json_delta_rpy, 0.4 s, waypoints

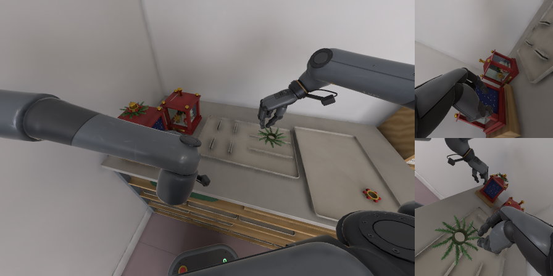R 483 -306 174, -1 4 -100, 27 96 3, 0, tips 16 36 124, 24 56 125, 6 45 65, -13 42 58. L 460 59 145, 52 39 -76, -85 23 -46, 17, tips 17 -23 124, 25 -69 125, 6 -44 75, -13 -40 67. Base. Camera 129 -15 521, 68 -13 -72, -18 -98 0

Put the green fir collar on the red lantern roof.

{"right": {"position": {"x": 75.4, "y": 65.1, "z": 31.1}, "rotation": {"roll": 0.0, "pitch": -0.4, "yaw": -15.0}, "thumb": {"thumb_x": 3.0, "thumb_y": 8.0, "thumb_z": -2.0}, "index": {"index_x": -0.9, "index_y": -7.2, "index_z": -2.4}, "middle": {"middle_x": 0.0, "middle_y": 0.0, "middle_z": -0.1}, "ring": {"ring_x": 0.1, "ring_y": 0.0, "ring_z": -0.1}}, "left": {"position": {"x": 0.1, "y": 0.0, "z": -0.1}, "thumb": {"thumb_x": 0.1, "thumb_y": 0.0, "thumb_z": -0.8}, "index": {"index_x": -0.2, "index_y": -0.2, "index_z": 0.0}, "middle": {"middle_x": 0.0, "middle_y": 0.0, "middle_z": 0.1}, "ring": {"ring_x": 0.0, "ring_y": 0.7, "ring_z": -0.4}}}
